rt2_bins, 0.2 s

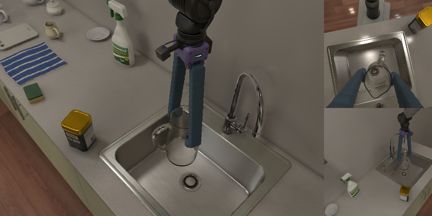R 711 121 172, 0 1 -100, 4 100 1, 94. Camera 396 -372 864, 30 62 -73, 90 -44 0

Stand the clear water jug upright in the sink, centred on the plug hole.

0 132 115 103 128 129 158 142
